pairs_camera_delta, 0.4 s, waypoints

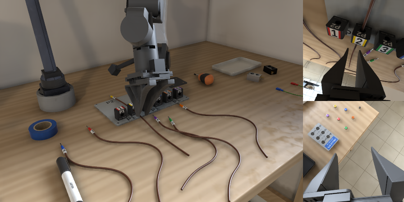R -409 117 279, 64 76 13, -13 27 -95, 75. L -24 25 634, 11 99 3, 81 -10 57, 22. Camera 343, -2 -89 -46

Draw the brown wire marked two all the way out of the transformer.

L: position x=-2 y=+8 z=+6 rotation rx=+0.1 ry=+0.0 rz=+0.0
